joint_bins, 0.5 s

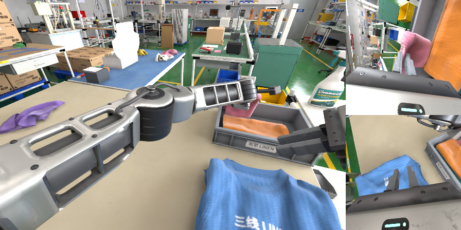R joints 72 58 -59 117 -76 64 -23, 423 -105 212, 19 70 -69, 97 -23 3, 22. L joints 85 -9 -95 31 -142 37 -23, 754 -43 160, 89 -13 -44, -45 0 -89, 8. Torso joints 357. Base. Head 20 34. Camera 123 31 448, 77 28 -57, 34 -94 0

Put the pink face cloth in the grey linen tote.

128 128 128 128 128 128 128 52 126 129 138 133 162 147 98 10 128 128 128 128 128 128
